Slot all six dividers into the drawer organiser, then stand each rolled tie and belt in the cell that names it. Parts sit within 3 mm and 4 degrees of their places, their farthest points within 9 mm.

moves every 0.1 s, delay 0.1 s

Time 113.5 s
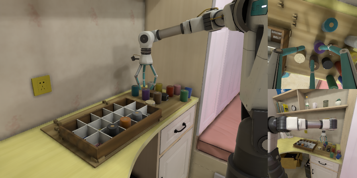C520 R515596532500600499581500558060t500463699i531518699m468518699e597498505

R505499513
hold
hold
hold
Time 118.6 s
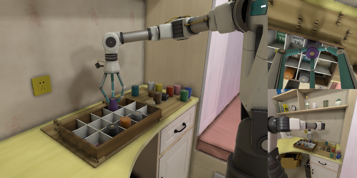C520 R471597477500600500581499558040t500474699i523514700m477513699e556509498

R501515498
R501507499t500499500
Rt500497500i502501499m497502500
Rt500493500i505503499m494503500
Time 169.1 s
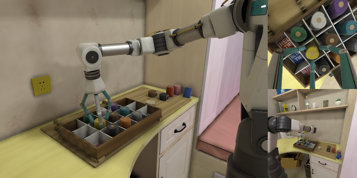C520 R461602434506599508597496477056t500466699i530517700m470517700e530525478

R514470516
R527477531500499499500t500498500
R538487544
R544494551500498499500
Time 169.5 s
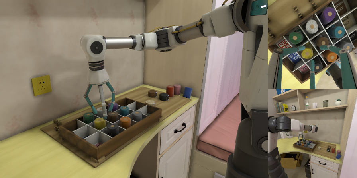C520 R466594441506599508597496477060t500464699i531518700m469518700e534521483

R546498554
R546500554
R545500554500499500500
R546500554
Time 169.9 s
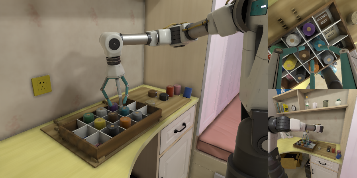C520 R481593459506599508598496478060t500464699i531518700m469518700e552517494

R546500554500498500500
R546499554
R546499554500498499500
R545499554
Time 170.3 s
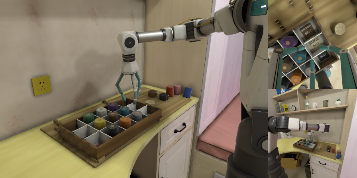C520 R497594478506600508598496480060t500464699i531518700m469518700e573511502

R545500554
R545500554500499500500
R546500554500498500500
R546499554
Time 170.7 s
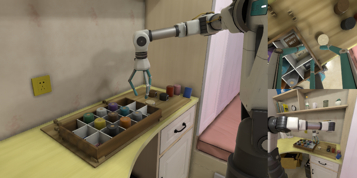C520 R512594497506599508598495482060t500463699i531518700m469518700e591504504

R546499554
R546499554500499500500
R546500554501498500500
R546500554
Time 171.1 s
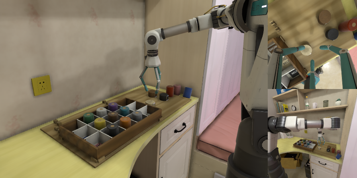C520 R528595516506600508598495483060t500463699i531518700m469518700e606495503

R545500554
R545499555500499500500
R545499555e517491495
R545499553500498500500
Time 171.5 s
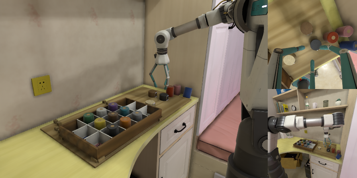C520 R543595535506599508599495485060t500463699i531518700m469518700e615488501

R540499547
R533499538
R521499523
hold
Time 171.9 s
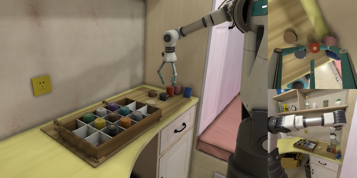C520 R556595551506600508599495487060t500463699i531518700m469518700e620486500

hold
hold
hold
R500507499
R500516499
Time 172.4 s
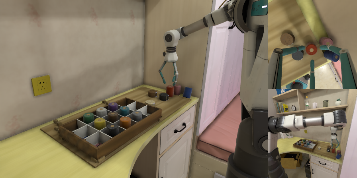C520 R557595553506599508599495487060t500463699i531518700m469518700e620485500

R500524498
R500524498
R500517498
hold
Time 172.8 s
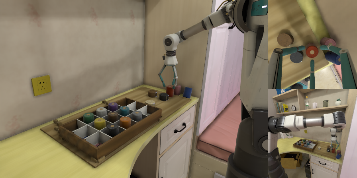C520 R557602553506599508599495487060t500463699i531518700m469518700e618488500

hold
Rt500503500i497498500m503498500
Rt500505500i496497500m504497500
Ri495497500m504497500
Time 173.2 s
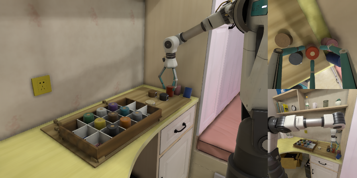C520 R557605553506599508599495487059t500464699i531518700m469518700e617488501

Rt500505500i496498500m504498500
Rt500504499i495497499m505497499
Rt500505499i494497498m506497498
R501497499i494497499m506497499
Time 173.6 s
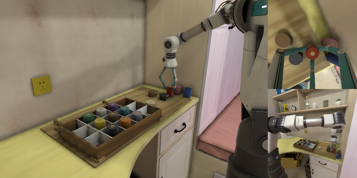C520 R557605553506599508599495487046t500470699i525514700m474515700e617488501

R501487499
R500476499t500503500
R500468498t500502500i498499500
R501467498i499499500m502499500
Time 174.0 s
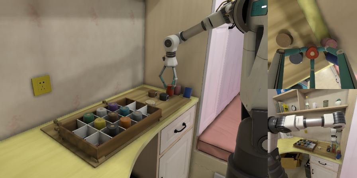C520 R557602553506599508599495487039t500473699i522512699m478513699e618487500

R501475498m501499500
R501486499500500499500i499500500
hold
Rm501500500
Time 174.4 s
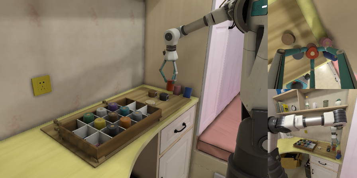C520 R557593553506599508599495487039t500473699i522512699m478513699e620484499

Ri500499500
Rt500500501
R500496498
R499484497i499500500m500499500
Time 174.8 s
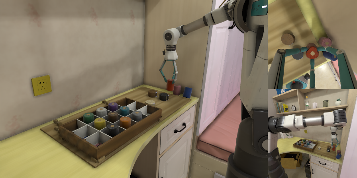C520 R557593553507599508599494487040t500473699i522512699m478513699e620485499

R496471494t500502500m501499500
R485462483e505499498
R472463470
R460474459i498499500
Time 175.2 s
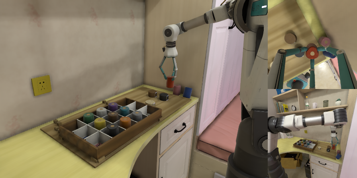C520 R556586551507599508599494486040t500474700i522513700m477513700e622483499

R454486453
R451495449m502499500
R450498448
R450499448t500502499
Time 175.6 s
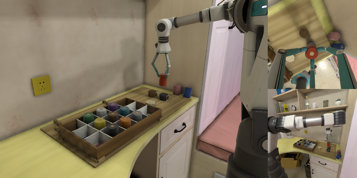C520 R541580537507599508599494487039t500474700i522513700m478513700e618486500

R450499449
R450499449
R450498449
R450498448
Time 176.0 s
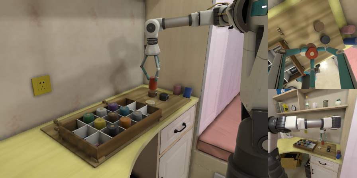C520 R524580520507599508599494486038t500475699i522513700m478513700e606494503

R450498448e451523502
R450498448e449520500
R450498449
R450498449
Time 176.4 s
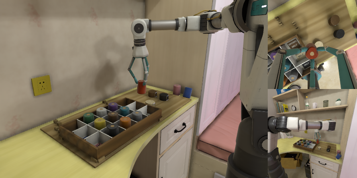C520 R506580503507599508599494486038t500475699i522513700m478513700e590502505

R450499449
R450498448500500501500
R450498448
R450498448
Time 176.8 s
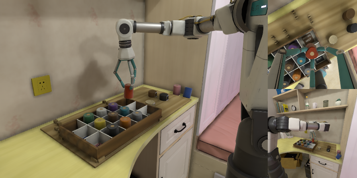C520 R489580486507599508599494486038t500475699i522513700m478513700e570509502

R450498449
R450499449
R451498449
R451499449
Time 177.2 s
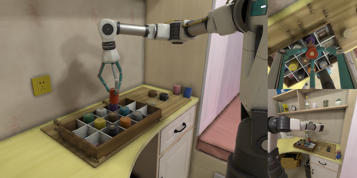C520 R471580469507599508599494486038t500475699i522513700m478513700e549513494

R451498448
R450499449
R450499448
R450500449
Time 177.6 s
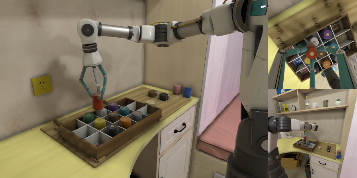C520 R454580451507599508599494487038t500475699i522512700m478513700e530515482

R453504451
R461515459
R472530470
R485541483
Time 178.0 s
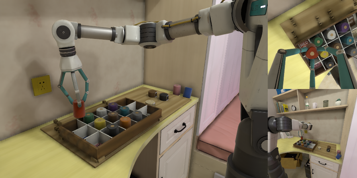C520 R438582435507599508599494486038t500475699i522512700m478513700e514515465

R495546493
R500541498
R501531499
R501519499
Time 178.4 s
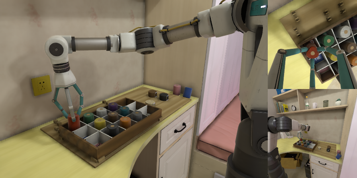C520 R434596431507599508599494486038t500475699i522512700m478513700e511520459

R501510499
R501504499t500498500i501501499m499500499
R501501499t500494501i505503500m495503500
Rt500492500i508504500m493504500
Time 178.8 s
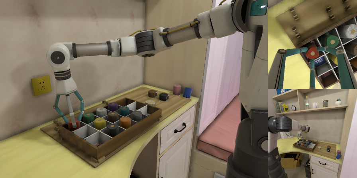C520 R434602431507599508599495487039t500474699i522513700m478513700e512523458

Rm494504500
Rt500497500i504502500
hold
hold
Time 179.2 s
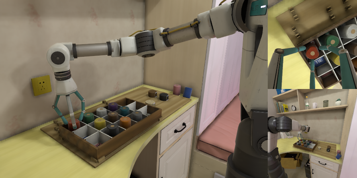C520 R434602431506599508599495487056t500466700i530517700m471517700e512523458

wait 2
R501490499
R501481499
R501474499
R501474499
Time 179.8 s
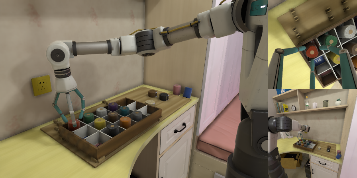C520 R434599431506599508599495487056t500466700i530517700m471517700e512522459

R500481498
R500489498
hold
hold
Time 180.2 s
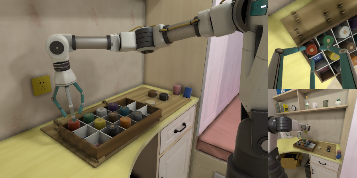C520 R434593431506599508599495487056t500466700i530517700m471517700e512519460

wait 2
Re498489502
Re496481503
Re496476504
Re496476503
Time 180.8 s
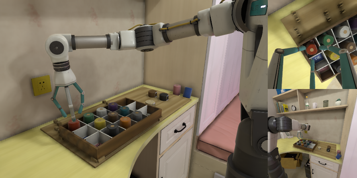C520 R433593431506599508599495487056t500466700i530517700m470517700e511516461

Re496477502
Re496480501
hold
hold
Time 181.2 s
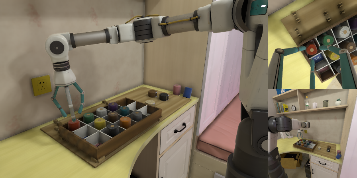C520 R433593431506599508599495487056t500466700i530517700m470517700e510508461

hold
hold
R510494508500498499500t500496500i503502500m497501500
R520491518500496499500
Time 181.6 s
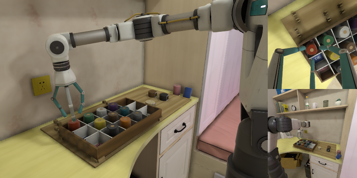C520 R434593431507599508599495487056t500466700i530517700m470517700e509506462

R533491531499493498500t500497500
R543494540499492498500
R549498546499491497500
R551499548499491496500
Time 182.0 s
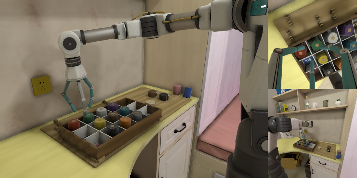C520 R444591442508599508600493494062t500462700i533519700m468518700e517505472

R551499548499490496500
R551498547500490496500
R551498547500490496500
R551498547500490496500
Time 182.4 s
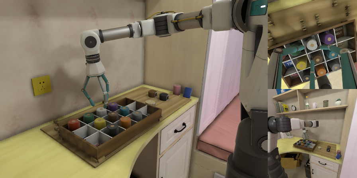C520 R462591459510599508599489506062t500462700i533519700m468518700e533504487

R551499548500490496500
R551499548500490497500e551492525
R551499547500490497500e551491522
R550498547500491497500
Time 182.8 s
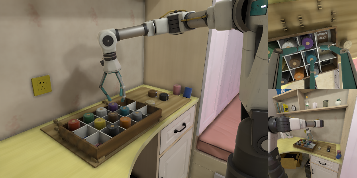C520 R479591476513599510597485518062t500462700i533519700m468518700e550502497

R550499547500491496500
R551499548500490496500
R551499547501490496500
R551499547501490496500
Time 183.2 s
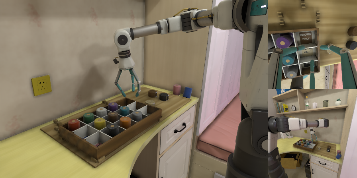C520 R496591493516598511594482529062t500462700i533519700m468518700e568499503

R551498547501491496500
R551499547501491496500
R551498547501490497500
R551498547501490497500
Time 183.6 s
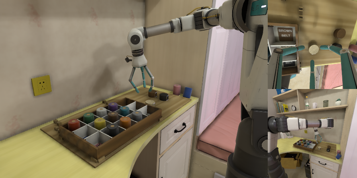C520 R514591509518597514589478539062t500462700i533519700m468518700e585497505

R551498547501490497500
R551499548501490497500
R551499547501490497500
R551498547502490497500
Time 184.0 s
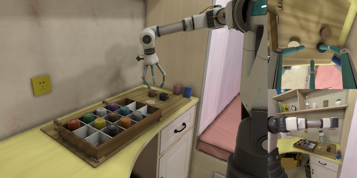C520 R531591526520597517583475549062t500462700i533519700m468518700e600495504

R551498547502490497500
R551498547502491497500
R551499547502491497500
R551499547502490497500e527497493
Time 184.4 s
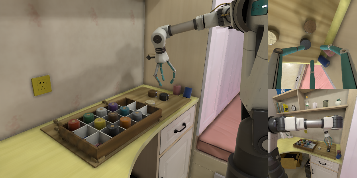C520 R549591543521596520576471558062t500462700i533519700m468518700e613493502

R551500547502490497500e524498493
R549502545502490497500e520500494
R541509537502492498500
R530516526502494498500
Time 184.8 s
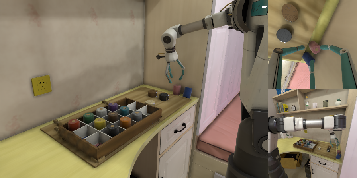C520 R565592560522595524568468566062t500462700i533519700m468518700e622492499

R517515514
hold
hold
hold
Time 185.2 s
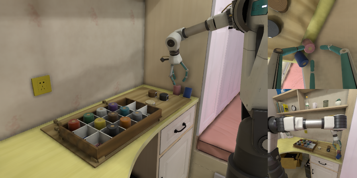C520 R571597565522594526565466568062t500462700i533519700m468518700e623492499

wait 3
R500498498
hold
hold
R500505498
R500512498
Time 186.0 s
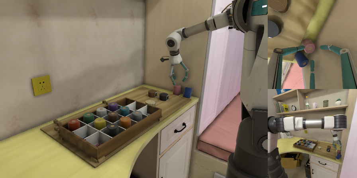C520 R571596565522594527565466568062t500462700i533519700m468518700e623491499

R500519498
R500521499
R499521498
R500518498
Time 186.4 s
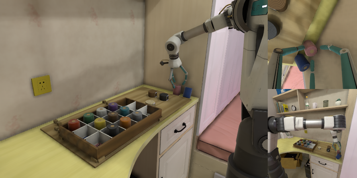C520 R571603565522594527565466568062t500462700i533519700m468518700e621492500

R500512498
hold
hold
Rt500503500i497499500m503499500
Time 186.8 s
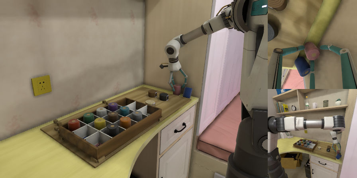C520 R571608565522594527565466568062t500462700i533519700m468518700e618493500

Rt500505500i496498500m504498500
Rt500505500i496497500m504498500
Rt500506500i496497500m504497500
Rt500502500i498499500m502499500
Rt500505499i494497499m506496499
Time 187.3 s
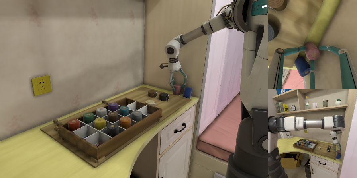C520 R571608565522594527565466568052t500468700i528516700m472516700e618493500

R501497498t500505499i494497499m506496499
R501487498m506497499
R501476498t500504499i496498499m504498499
R500468499t500503500
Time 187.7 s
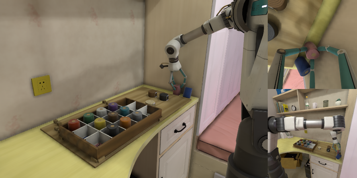C520 R571607565522594527565466568041t500473699i523513699m477513699e619493500

R501467498t500502500i498499500m501499500
R501476499t500501500i499500500
R500486498
Rm501500500
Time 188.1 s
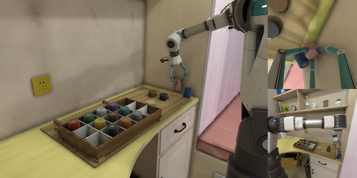C520 R571597565522594527565466568039t500474699i523513699m477513699e623491499

hold
hold
Ri500500501
R501491498t500500501
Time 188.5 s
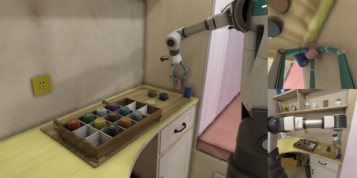C520 R571596565522594527565466568040t500475699i523513699m477513699e623491499

R500478498e505502499
R496464491500501500500i499499499
R488455480500503501500t500502499m501499500
R478460465499504500500
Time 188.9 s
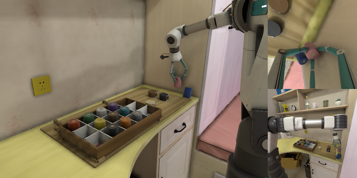C520 R571590565522594527565466568040t500474700i523514700m477513699e625491498

R469473454499506500500i499499500
R464487446499507500500
R461495442500508500500
R461498441500508500500
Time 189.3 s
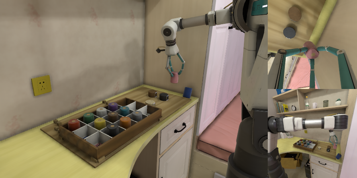C520 R561580551523594525569467564039t500475699i523513699m477513699e625490498

R461499440499508500500
R461499441499507500500
R461498441499507500500
R461498441499507500500
